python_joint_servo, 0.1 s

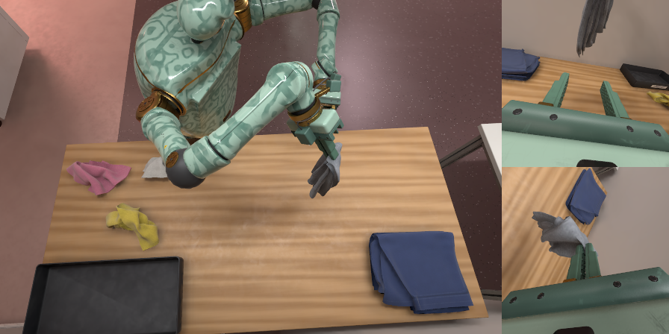R joints 132 31 -80 86 -143 121 -71, 589 -174 499, 67 -8 -74, 73 -10 68, 3. L joints 107 46 -104 115 -130 0 -137, 528 6 298, 37 -91 -18, -92 -38 2, 54. Torso joints 281. Base. Camera 559 -502 1108, -18 31 -93, 87 49 0
right.servo_j([2.300, 0.533, -1.401, 1.508, -2.500, 2.108, -1.244])
right.gripper.move(0.003)
left.servo_j([1.876, 0.805, -1.819, 2.002, -2.274, 0.002, -2.396])
left.gripper.move(0.054)
torso.move(0.281)
base.move(0.000, 0.000, 0.000)

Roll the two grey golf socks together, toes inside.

right.servo_j([2.300, 0.534, -1.400, 1.510, -2.500, 2.107, -1.243])
right.gripper.move(0.000)
